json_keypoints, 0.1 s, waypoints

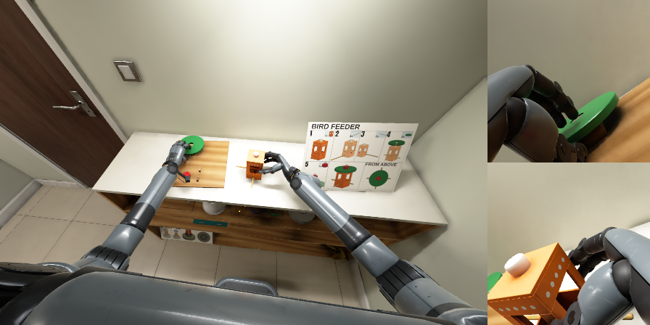R 610 -17 81, 10 92 -38, 99 -10 1, 66, tips 17 5 124, 27 87 125, 6 87 124, -16 83 121. L 672 364 39, 71 0 -70, -70 0 -71, 29, tips 16 -24 124, 26 -69 125, 6 -70 125, -15 -70 121. Head 7 52. Camera 123 8 693, 62 8 -78, 12 -99 0
{"right": {"points": [598.0, -127.3, 126.7, 567.1, -12.5, 81.0, 652.2, -21.1, 81.8], "thumb": [16.5, 5.0, 123.9], "index": [27.2, 86.7, 124.6], "middle": [5.6, 87.4, 124.4], "ring": [-15.9, 83.5, 120.8]}, "left": {"points": [586.2, 363.7, 122.9, 654.5, 363.5, 21.3, 688.7, 363.7, 55.9], "thumb": [16.2, -24.3, 123.9], "index": [25.5, -69.2, 124.8], "middle": [5.6, -69.7, 124.6], "ring": [-14.6, -69.8, 120.9]}, "head": [0.122, 0.900]}

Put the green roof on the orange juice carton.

{"right": {"points": [597.9, -126.3, 126.5, 575.2, -12.3, 79.7, 646.6, -20.1, 81.2], "thumb": [17.8, 22.2, 123.4], "index": [26.3, 76.3, 124.1], "middle": [5.6, 79.7, 123.6], "ring": [-16.0, 82.7, 120.8]}, "left": {"points": [591.4, 362.6, 120.5, 657.0, 362.5, 16.3, 695.9, 362.6, 55.3], "thumb": [15.4, -16.9, 125.1], "index": [25.5, -70.0, 125.1], "middle": [5.6, -70.4, 124.7], "ring": [-14.9, -70.3, 121.0]}, "head": [0.112, 0.900]}
